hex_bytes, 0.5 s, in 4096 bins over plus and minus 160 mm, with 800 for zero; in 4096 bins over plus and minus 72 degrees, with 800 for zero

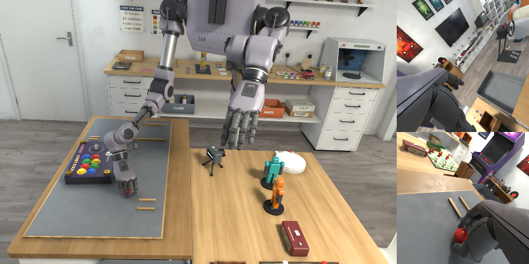R -228 813 931, 0 100 0, 54 0 -84, 28, tips 15 25 124, 22 68 125, 5 69 125, -11 40 63, -27 38 57. L 121 361 659, 0 100 0, 40 0 91, 96, tips 15 12 123, 26 -105 124, 5 -106 125, -16 -106 122, -40 -102 103. Base. Camera 1723, 3 48 87, 100 -7 0

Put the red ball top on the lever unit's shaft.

7C463B57B7FB80B81CDD48007F47FC7F47F68058007DF8027FF8017C97FF8007D8800800800800800800000800800800800800800800800800800800800800800800800800800
